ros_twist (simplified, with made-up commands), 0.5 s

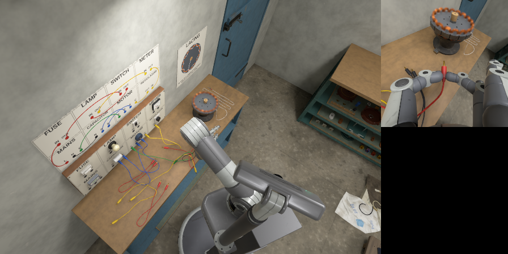R 601 -61 953, 72 -37 -58, -36 -92 14, 5, tips 0 -16 159, 30 106 172, 0 12 161, -30 94 176. Base. Camera -119 443 2381, 47 -26 -85, -38 -92 7

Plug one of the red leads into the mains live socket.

twist: {linear: {x: 0.036, y: -0.029, z: 0.021}, angular: {x: 0.01, y: 0.01, z: 0.11}}
gripper: {position: 0.000}
thumb: {thumb_x: 0.000, thumb_y: 0.000, thumb_z: 0.000}
index: {index_x: 0.000, index_y: 0.000, index_z: 0.000}
middle: {middle_x: 0.000, middle_y: 0.000, middle_z: 0.000}
ring: {ring_x: 0.000, ring_y: 0.000, ring_z: 0.000}
cmd_vel: {linear: {x: 0.000, y: 0.000}, angular: {z: 0.000}}
